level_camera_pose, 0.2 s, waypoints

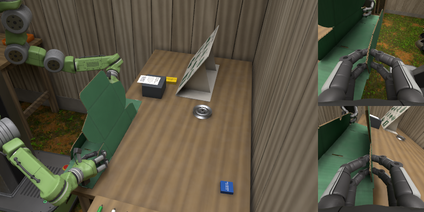R -226 815 716, 39 34 86, 90 -32 -28, 0, tips 18 -6 146, 18 6 144, -18 7 146, -18 -5 146. L -260 814 1068, -8 45 -89, -100 -5 7, 0, tips 19 3 143, 18 -8 146, -18 -8 147, -18 4 146. Base. Camera 1640, 0 61 79, 100 0 0
R443704429539534586590468472000t500500500i500500500m500500500r500500500 L435703517492545411400495507000t500500500i500500500m500500500r500500500 B500500500

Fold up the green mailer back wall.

R445704427542533585591480463000t500519490i500474487m500470480r500535473 L433704516495543410401512511000t500481490i500536477m500540469r500468477
